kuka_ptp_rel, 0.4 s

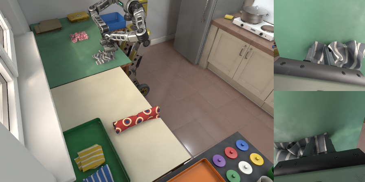R joints 74 -11 -99 79 76 -82 -4, 332 141 14, 0 0 -100, -99 -12 0, 31. L joints 62 68 -85 122 70 -78 -40, 340 268 14, 0 0 -100, 99 -11 0, 27. Torso joints 375. Base. Camera 765 1511 919, -33 -61 -72, -88 48 0

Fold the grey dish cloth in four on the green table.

R: PTP_REL {A1 -0.16, A2 -0.10, A3 -0.06, A4 -0.76, A5 -0.06, A6 0.22, A7 -0.64}
R: GRIP(26.5)
L: PTP_REL {A1 -0.06, A2 -0.37, A3 0.00, A4 -0.61, A5 -0.03, A6 0.10, A7 -0.21}
L: GRIP(22.7)
